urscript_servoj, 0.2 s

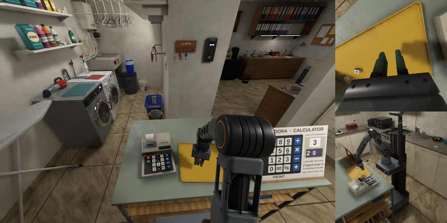R joints 10 22 121 4 50 7, 401 -53 71, -20 8 -98, 34 94 1, 23. Torso joints 497. Base. Camera 28 159 702, 82 -7 -57, -9 -100 0
servoj([0.1803, 0.3758, 2.1055, 0.0618, 0.8705, 0.1234])
rq_move(193)
set_torso([0.497])
set_base([0.000, 0.000, 0.0000])

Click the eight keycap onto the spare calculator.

servoj([0.3671, 0.4836, 1.9689, 0.0512, 0.9890, 0.1148])
set_base([0.000, 0.000, 0.0001])
